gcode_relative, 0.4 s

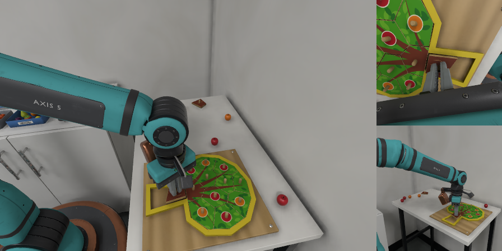R 445 -270 42, -1 0 -100, -100 1 1, 7. Base. Camera 299 -536 483, 48 64 -60, 78 -62 -4

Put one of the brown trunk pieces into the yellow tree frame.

G91 G1 X0.9 Y-0.6 Z-2.8 A0.0 B0.1 C-0.5 S0.0
